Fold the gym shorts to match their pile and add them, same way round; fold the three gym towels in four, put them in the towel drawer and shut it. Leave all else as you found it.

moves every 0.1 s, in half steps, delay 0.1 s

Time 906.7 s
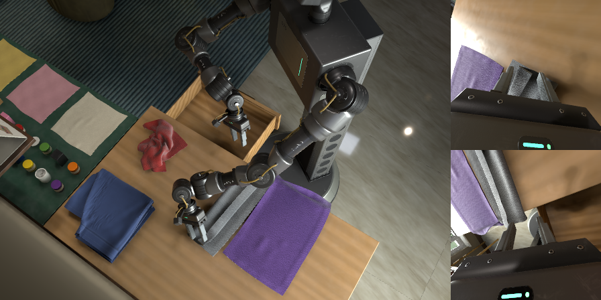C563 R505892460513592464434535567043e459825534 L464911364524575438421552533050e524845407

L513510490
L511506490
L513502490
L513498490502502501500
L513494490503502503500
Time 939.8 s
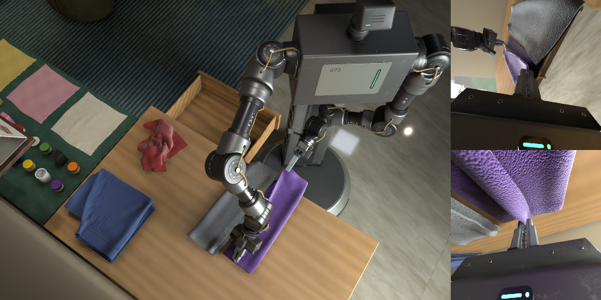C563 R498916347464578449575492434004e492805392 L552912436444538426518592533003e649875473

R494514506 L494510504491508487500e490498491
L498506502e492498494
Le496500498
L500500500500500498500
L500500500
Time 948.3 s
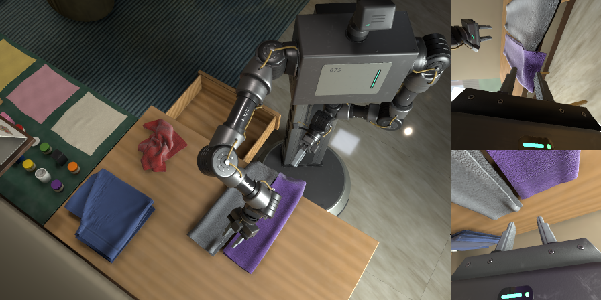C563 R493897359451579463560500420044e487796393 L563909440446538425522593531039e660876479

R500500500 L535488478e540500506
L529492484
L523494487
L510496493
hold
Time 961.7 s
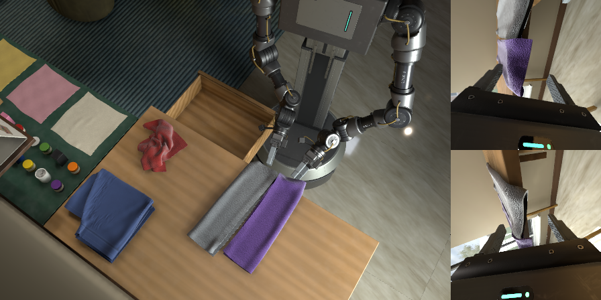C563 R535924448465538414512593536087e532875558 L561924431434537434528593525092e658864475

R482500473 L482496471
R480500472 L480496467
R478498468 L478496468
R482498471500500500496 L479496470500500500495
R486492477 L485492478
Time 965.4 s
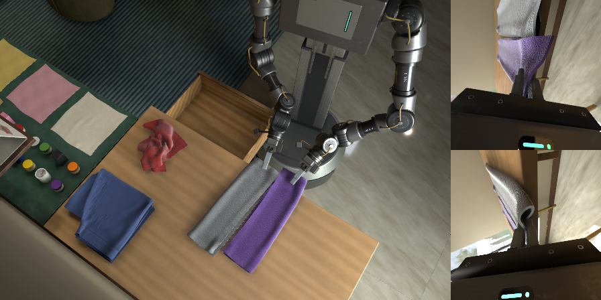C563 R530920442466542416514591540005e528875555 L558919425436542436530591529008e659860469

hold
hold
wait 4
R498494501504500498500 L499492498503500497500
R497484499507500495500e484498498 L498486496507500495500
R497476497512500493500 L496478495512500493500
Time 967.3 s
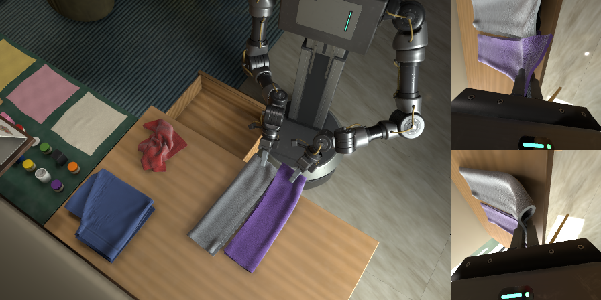C563 R528902439485581444536558573005e523871544 L555901421454580463552559562007e655848453

R498474496524500484500 L497474497526500483500
R497476497522500485500 L499478498524500484500
R499478498523500486500 L499478498522500485500
R500482500518500491500 L500484500519500488500
R500488500512500493500 L498488501513500490500
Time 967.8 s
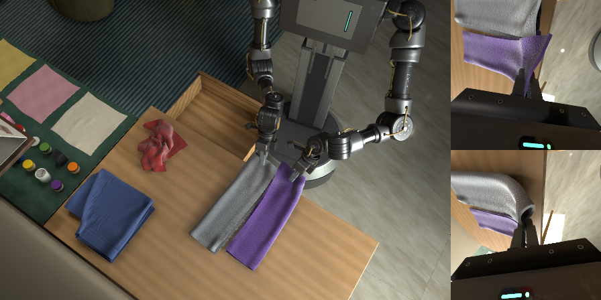C563 R528897438494590458541541582005e527868535 L555896420463590477557542570007e642842447

hold
R500496500
hold
L503500501502500499500
hold
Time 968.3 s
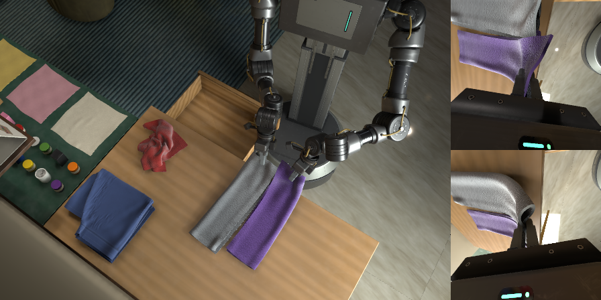C563 R528896438495591460542538582005e527867533 L555895420465591479558539571007e639840447

L500500500
hold
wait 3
Re496502506
R500500500
Re495504509
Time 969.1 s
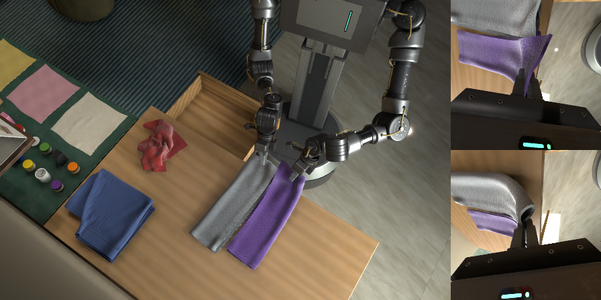C563 R527896438495591460542538582005e527867534 L555895420465591480558539571007e639840447

hold
hold
hold
Re493496492
hold
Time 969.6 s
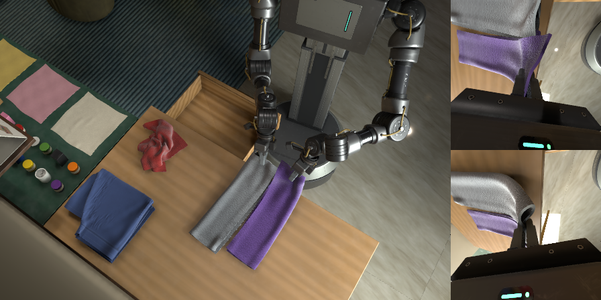C563 R528896438495591460542538582005e526868534 L555895420465591480558539571007e639840447

Re491492484
Re494490481
Re495488476
Re494486474
R500500500502500499500e489486474
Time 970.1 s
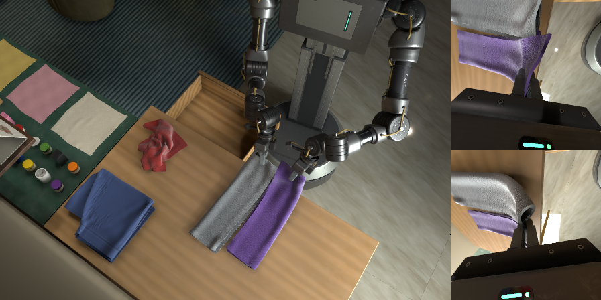C563 R528896438495591459542539582005e522865530 L555895420465591480558539571007e639840447

R500500500e487484473
Re482482471
Re475478469
Re467476468
Re457472468
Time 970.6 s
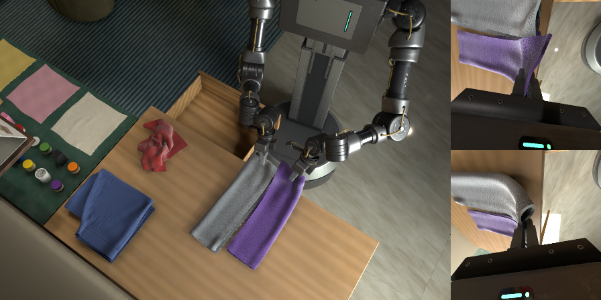C563 R527896438495591460542539582005e516860523 L555895420465591480558539571007e639840447

Re449468469
Re446468474
hold
hold
hold
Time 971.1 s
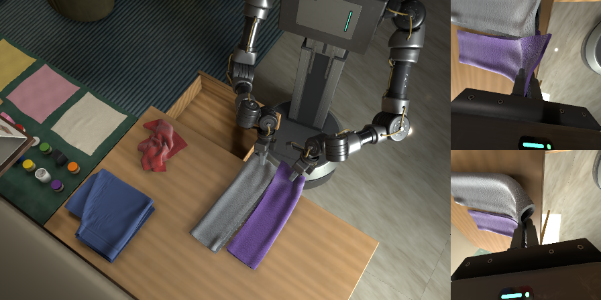C563 R527896438495591460542538582005e506855519 L555895420465591480558539571007e639840447

hold
hold
hold
Re482488492
Re462474485
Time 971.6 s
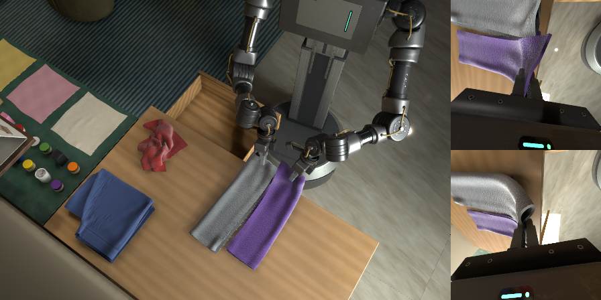C563 R528896438495591460542538582005e505854518 L555895420465591480558539571007e639840447

Re451466481
Re455464480
Re458462481
Re459460480
Re461458479
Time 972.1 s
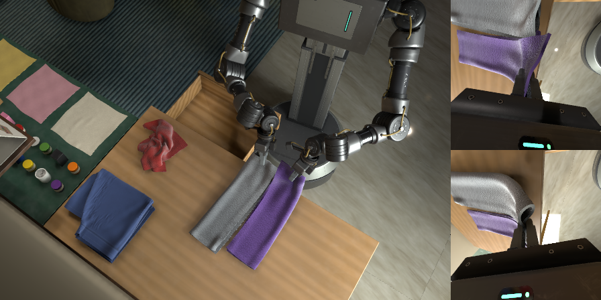C563 R527896438495591460542539582005e493844513 L555895420465591480558539571007e639840447

Re465456478
Re467452477
Re471452477
Re474452478
Re478450477
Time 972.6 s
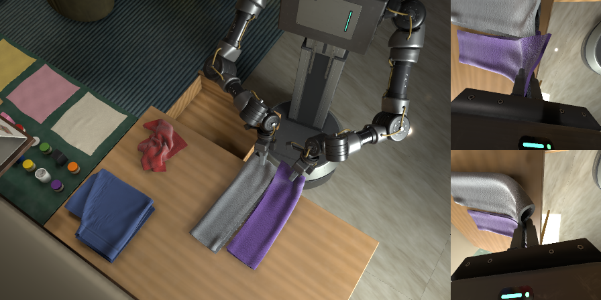C563 R527896438495591460542538582005e485833508 L555895420465591480558539571007e639840447

Re481448475
Re485446474
Re488446475 L500498500
R500490500503500497500e492454480 L500490500504500498500e495484487
R500480500507500495500e496462484 L499480498507500495500e489470479
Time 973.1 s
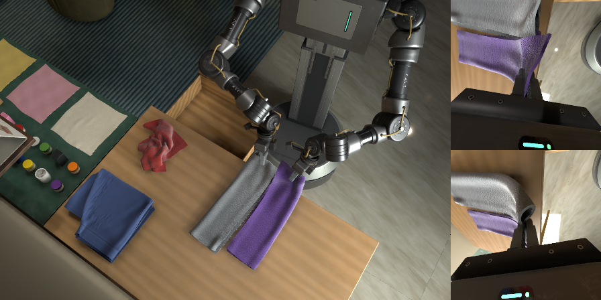C563 R528895438496592461543537583005e482820502 L555894420465592481559537572007e639839446

R497468499510500494500e498466486 L498468496509500494500e480454472
R496458495512500493500 L497458497511500491500e473442466
R495448493514500492500 L496448495513500490500e469430461
R498442494514500492500e497438477 L495442493515500489500e466418460
R498440494515500489500e496420476 L495440493517500489500e469406461
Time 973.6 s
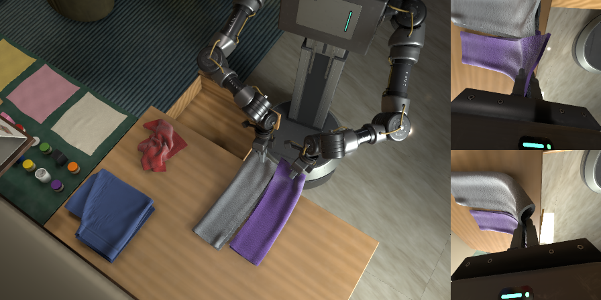C563 R527884437502595469544527585005e481809497 L554883419471595489561527575007e633824437

R498438494515500489500e497412477 L498438494517500489500e470398465
R496440495516500491500e501416480 L500438494515500489500e473402472
R496438495514500492500e504420483 L498438494513500490500e477410481
R497438493510500494500e503434490 L496438495510500494500e479420487
R497438493507500495500e504438494 L493438494507500495500e483420490
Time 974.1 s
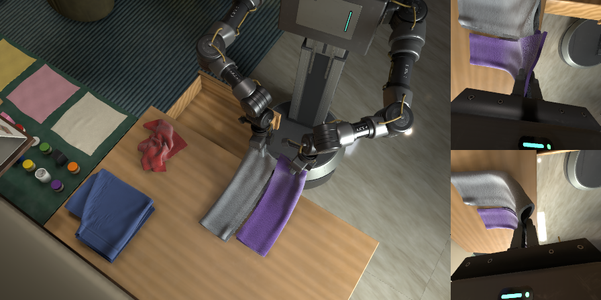C563 R526868435509598480546513588005e481788493 L553867417478598500562514577007e626800430

R495440493506500498500e504434498 L495440493507500495500e483420494
R495438493506500498500e507426495 L495438493507500495500e484422498
R495438493507500495500e506434500 L495436493505500496500e482422499
R495440493507500495500e507440501 L496438495505500496500e484424502
R496440495507500497500e511444500 L498440494507500495500e486426508
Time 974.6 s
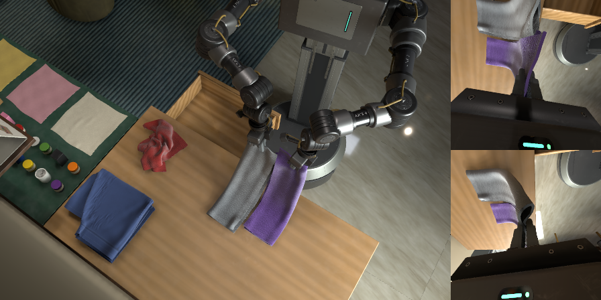C563 R524853433512598485546508588005e482771492 L552852415482598505563508578007e622780430

R498438494506500498500e512448502 L495438493507500497500e487426510
R498440494504500498500 L498440494e486430512
R498438494504500498500e512454504 L496438495503500497500e485430517
R496438495e512446508 L497438497e488432518
R496438495e511446511 L496436495e491432521
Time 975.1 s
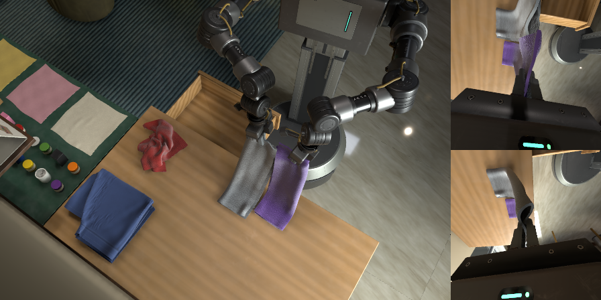C563 R523836431513598488547504588005e486758493 L551836414483598508563504578007e618761433

R498440496e513452510 L497438497e492434523
R498438496e515448511 L498438496e495436526
R499438498e516448513 L499438498e497442525
R500438500 L500440500e497448525
R500442500 L500442500e495456524
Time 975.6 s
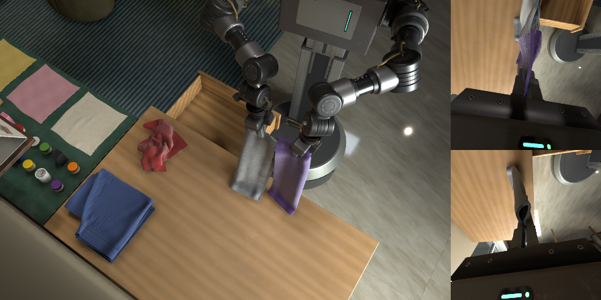C563 R523820431513598488547504588005e490745496 L550820413483598508563504578007e616745439

R500448500e513464512 L500448500e496466521
R500458500e513466512 L500458500
R501470502e511472511 L500470500
R500484500e506484509 L501484502
R500494500
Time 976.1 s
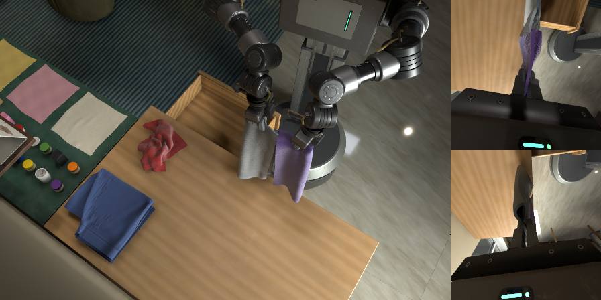C563 R523811431513598488547504588005e493738498 L550810413484598508563504578007e615739443

L500500500500500500500
hold
hold
hold
hold
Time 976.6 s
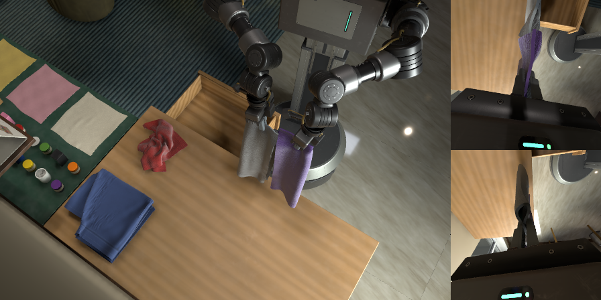C563 R523811431513598488547504588005e493737498 L550810413483598508563505578007e615739442

L502498504
hold
hold
hold
hold
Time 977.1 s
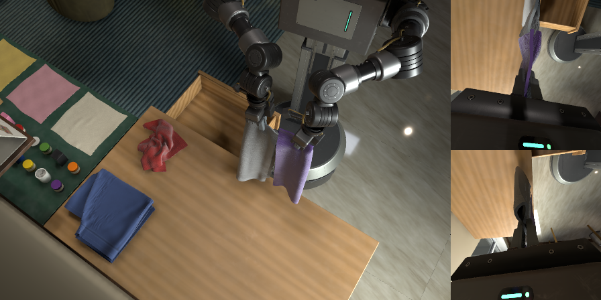C563 R523811431513598488547504588005e493738498 L550810413483598508563505578007e615739442

hold
hold
hold
hold
hold
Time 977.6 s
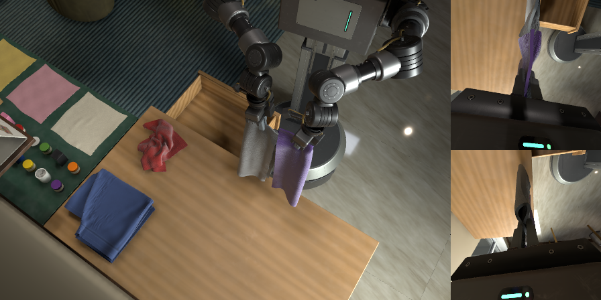C563 R523811431513598488547504588005e493738498 L550810413483598508563505578007e615739442

hold
hold
hold
hold
hold
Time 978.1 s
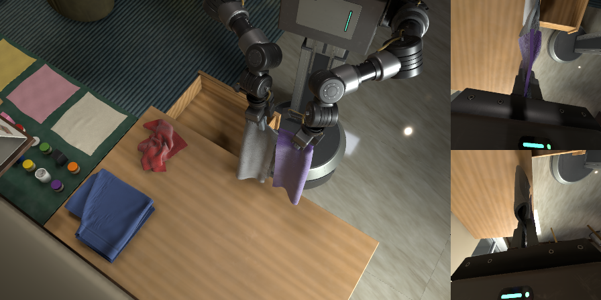C563 R523811431513598488547504588005e493738498 L550810413483598508563505578007e615739442

hold
hold
hold
hold
hold
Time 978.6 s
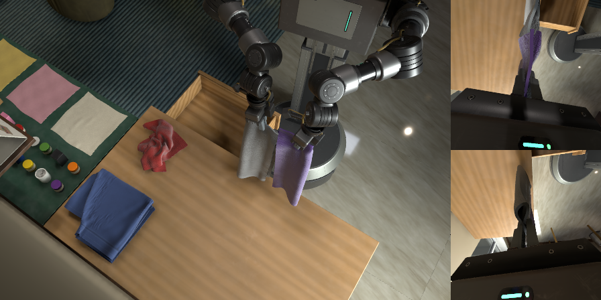C563 R523811431513598488547504588005e493738498 L550810413483598508563505578007e615739442

hold
hold
hold
hold
hold
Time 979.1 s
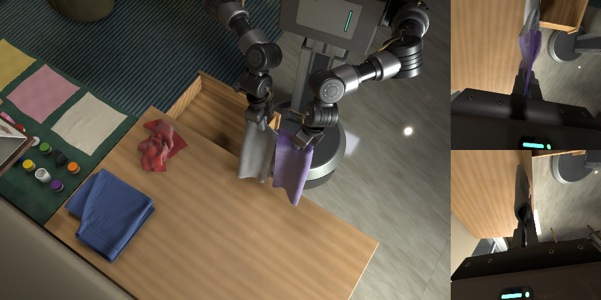C563 R523811431513598488547504588005e493738498 L550810413483598508563505578007e615739442

hold
hold
hold
hold
hold
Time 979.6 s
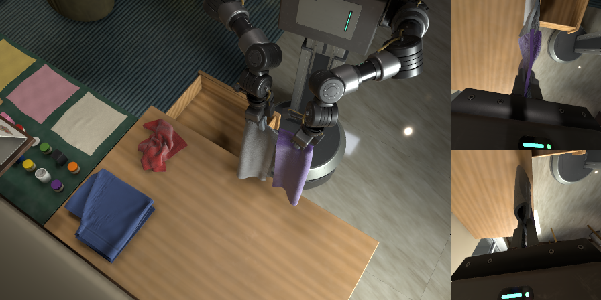C563 R523811431513598488547504588005e493738498 L550810413483598508563505578007e615739442

hold
hold
hold
hold
hold
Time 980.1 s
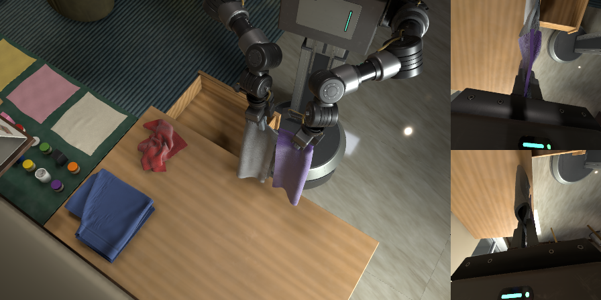C563 R523811431513598488547504588005e493738498 L550810413483598508563505578007e615739442

R500498506500496500500 L502500510502498499500
R501498513500492500500 L503498518502494499500
R499496520502490499500 L505498528500490500500e526490496
R501494523502488499500 L504498537500486500500e530484499
R501494528502484499500 L506498545502484499500
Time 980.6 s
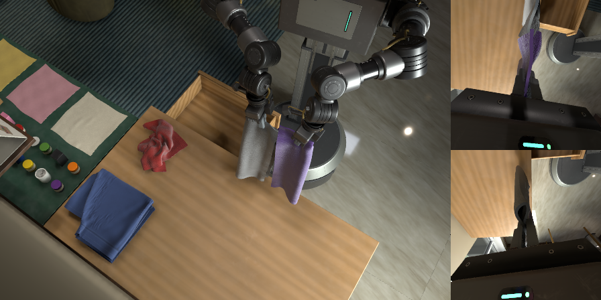C563 R523810434514598490541504591005e491737500 L551810418483598506557505582007e620737442

R501494530502482499500 L505498550504482498500
R499494530502480499500 L505498550502480499500
R499494530502480499500 L505500550502480499500
R499494530502482499500 L505500550502482499500
R502494532502482499500 L506500552502482499500
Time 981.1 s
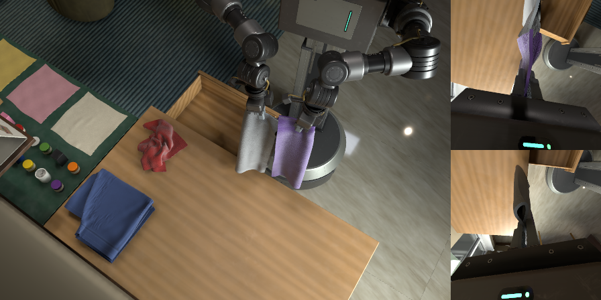C563 R523809442516598493525502597005e486734504 L552810431482598505543503590007e626737440

R500494532502480499500 L506498552502482499500
R499494530502480499500 L506498552502480499500e512486504
R499494530502480499500 L505498550502480499500e511476511
R499494530502482499500 L506498552502480499500e508482510
R500494532502482499500 L506500552502482499500e506492504
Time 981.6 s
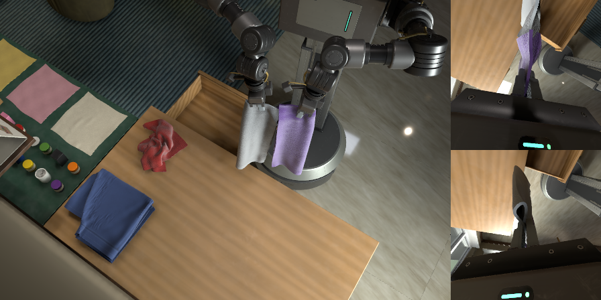C563 R523808449518598497509501600005e482732508 L554810444482598503528502596007e628734441

R501494530500482500500 L505500550503482501500
R501494528500482500500 L506498545503482501500
R499496524502484499500 L506498541502484499500
R499496520502486499500 L503498533502488499500
R500498515502490499500 L501500523502492499500
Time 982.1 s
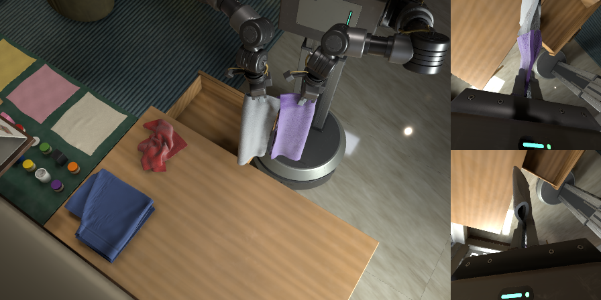C563 R523807456518598501494500600005e480731511 L555809455482598501514501599007e628733442

L503500512502494499500
R501498502500498500500
L502500499
hold
L500500500
